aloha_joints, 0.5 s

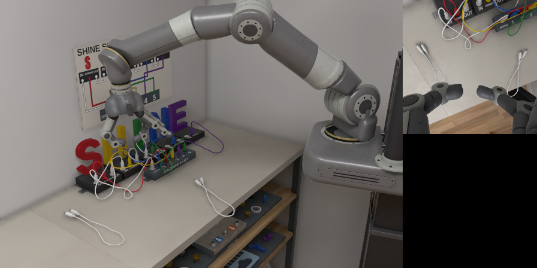R joints -37 48 -35 74 -1 80 113, 692 159 242, -1 -10 -99, -68 -73 8, 22, tips 0 -24 157, 30 125 157, 0 22 160, -30 122 159. Torso joints 876. Base. Camera 57 1248 804, 31 -86 -40, -94 -34 -1
[-0.651, 0.830, -0.616, 1.291, -0.023, 1.390, 1.967, 0.15, 0.000, -0.024, 0.157, 0.030, 0.125, 0.157, 0.000, 0.022, 0.160, -0.030, 0.122, 0.159, 0.876, 0.000, 0.000, 0.000]

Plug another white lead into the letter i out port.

[-0.799, 0.888, -0.500, 1.368, -0.030, 1.073, 1.819, 0.15, 0.000, -0.024, 0.158, 0.030, 0.125, 0.157, 0.000, 0.022, 0.160, -0.030, 0.125, 0.156, 0.876, 0.000, 0.000, 0.000]
